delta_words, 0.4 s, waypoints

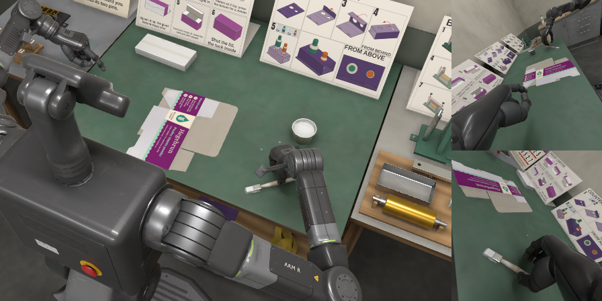R 160 1126 743, 0 100 0, -24 0 97, 28, tips 15 25 124, 21 67 125, 4 69 125, -12 69 122, -28 71 109. L -419 1057 1080, 17 97 -19, -99 17 -3, 0, tips 33 -78 95, 29 -110 122, 5 -40 64, -10 -37 59, -22 -38 55. Base. Camera 1976, 1 81 59, 100 -1 0

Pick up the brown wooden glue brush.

R left 2 down 35 near 1 tipaway 0 close 1t500500500i500501501m500499500r500500500l500500500 L right 0t500500501i500500500m500500500r500500500l500500500 B500500500
